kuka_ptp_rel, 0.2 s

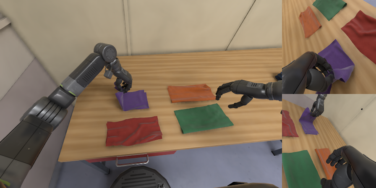R joints 87 104 -93 117 118 -43 -43, 350 -400 972, 14 12 -98, 75 64 18, 41, tips 14 19 124, 21 75 125, 4 75 126, -13 76 122, -28 78 109. L joints 64 13 -52 72 66 -94 -42, 519 50 903, -2 32 -95, -3 95 32, 0, tips 17 -45 121, 22 -60 125, 4 -59 125, -12 -55 122, -28 -57 110. Torso joints 303. Base. Head -6 49. Camera 85 -10 1389, 63 -6 -77, -10 -99 0

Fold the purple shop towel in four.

R: PTP_REL {A1 0.01, A2 0.00, A3 -0.03, A4 -0.04, A5 0.05, A6 -0.01, A7 -0.07}
R: GRIP(41.0)
L: PTP_REL {A1 0.39, A2 -0.88, A3 -0.46, A4 -0.64, A5 -0.51, A6 -0.15, A7 0.42}
